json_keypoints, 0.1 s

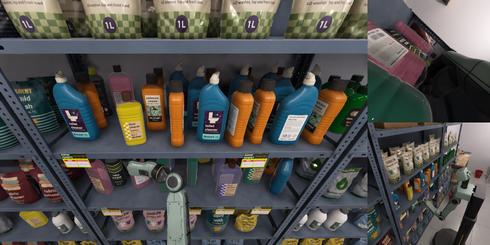R 644 233 1016, 92 40 5, -40 92 0, 27, tips 19 33 148, 31 78 150, 8 79 150, -14 52 68. Base. Head 0 31. Camera 120 0 1513, 85 0 -52, 0 -100 0
{"arm": {"points": [534.5, 185.1, 1010.0, 653.8, 211.4, 1015.6, 635.1, 254.4, 1015.5], "thumb": [19.4, 32.5, 148.4], "index": [30.8, 78.4, 150.2], "middle": [8.2, 78.6, 150.1], "ring": [-13.5, 52.1, 67.7]}, "base": [0.0, 0.0, 0.000], "head": [0.000, 0.550]}

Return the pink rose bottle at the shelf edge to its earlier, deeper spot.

{"arm": {"points": [534.9, 184.4, 1009.3, 654.4, 210.4, 1014.5, 635.5, 253.9, 1014.4], "thumb": [20.0, 32.3, 148.2], "index": [30.8, 79.4, 150.2], "middle": [7.3, 78.2, 149.7], "ring": [-13.5, 52.1, 67.8]}}
